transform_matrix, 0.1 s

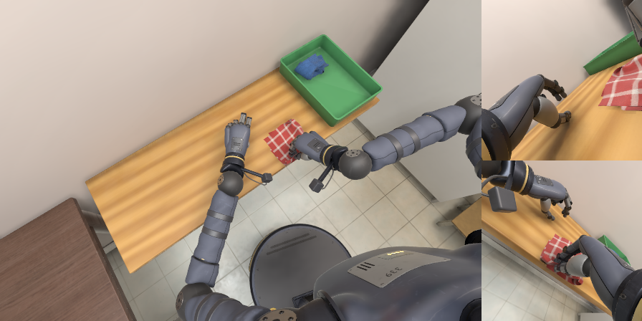R 446 -15 23, 16 6 -98, 92 36 17, 0, tips 16 40 126, 25 54 126, 9 52 128, -10 40 59, -21 40 54. L 588 108 30, 65 -33 -68, -61 30 -73, 30, tips 15 -24 124, 23 -69 125, 7 -70 125, -10 -40 66, -21 -39 60. Base. Camera 228 238 751, 33 -10 -94, -32 -95 -1
right matrix: -0.369 0.915 0.163 0.446 0.929 0.364 0.062 -0.015 -0.002 0.174 -0.985 0.023; gripper: 0.000; thumb: 0.016 0.040 0.126; index: 0.025 0.054 0.126; middle: 0.009 0.052 0.128; ring: -0.010 0.040 0.059; little: -0.021 0.040 0.054
left matrix: -0.444 -0.613 0.654 0.588 -0.896 0.300 -0.327 0.108 0.004 -0.731 -0.683 0.030; gripper: 0.030; thumb: 0.015 -0.024 0.124; index: 0.023 -0.069 0.125; middle: 0.007 -0.070 0.125; ring: -0.010 -0.040 0.066; little: -0.021 -0.039 0.060
base: 0.000 0.000 0.000

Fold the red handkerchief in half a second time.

right matrix: -0.369 0.915 0.163 0.448 0.929 0.364 0.062 -0.019 -0.002 0.175 -0.985 0.030; thumb: 0.017 0.063 0.119; index: 0.022 0.044 0.123; middle: 0.006 0.040 0.122; ring: -0.010 0.041 0.057; little: -0.021 0.041 0.052
